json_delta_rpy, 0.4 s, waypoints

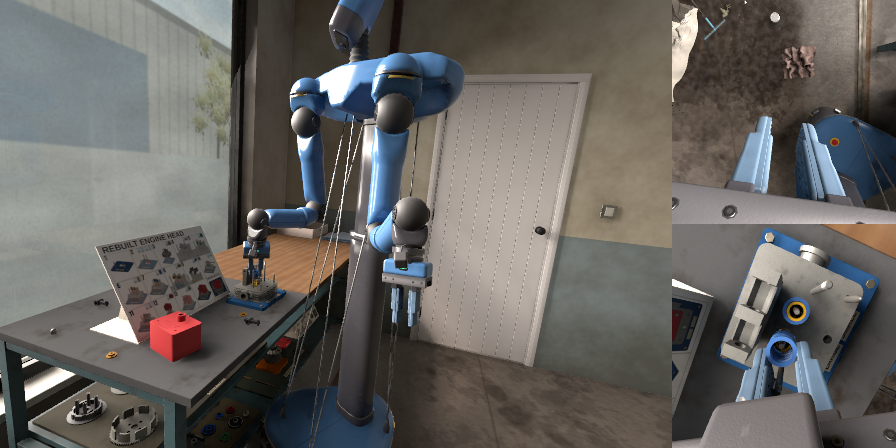R 270 -225 118, -12 -24 -96, -90 43 0, 23. L 286 471 226, 10 14 -98, 26 -96 -11, 24. Base. Camera 836 831 527, -66 -73 -17, -75 66 8

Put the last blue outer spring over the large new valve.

{"right": {"position": {"x": 0.2, "y": 0.0, "z": -22.8}, "grip": 0.00}, "left": {"position": {"x": -0.3, "y": -0.2, "z": 0.2}}, "base": {"forward": -0.1, "left": -0.1, "turn_left": 0.0}}
